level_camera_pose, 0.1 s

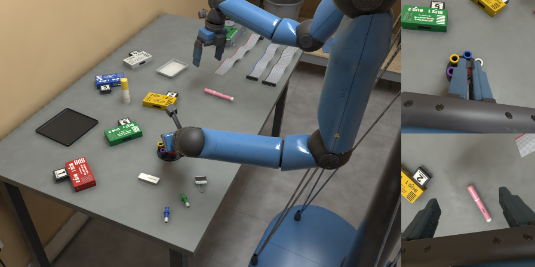R 29 739 1306, -16 99 2, 77 11 63, 94. L -79 790 924, -29 59 75, 93 0 36, 11. Base. Camera 873, 0 64 77, 100 -1 0
R507685577484599502577511563094 L480698481471559575593500536011 B500500500

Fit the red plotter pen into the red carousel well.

L480699481471559575593500536000
